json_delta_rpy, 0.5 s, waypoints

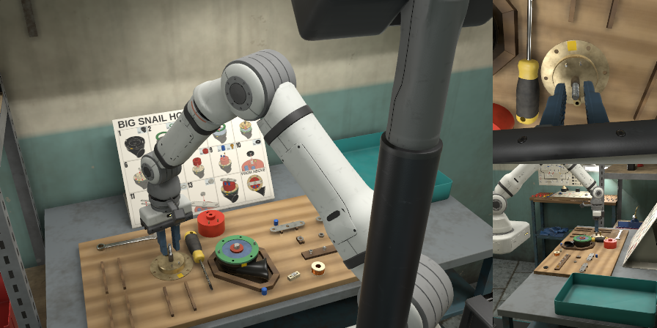R 560 272 936, 0 0 -100, -23 97 0, 21. Base. Camera -400 420 1704, 82 -29 -50, -34 -94 -1

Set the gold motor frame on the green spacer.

{"arm": {"position": {"x": 0.0, "y": 0.0, "z": 0.8}, "rotation": {"roll": 0.1, "pitch": -0.1, "yaw": 0.0}, "grip": 0.00}}
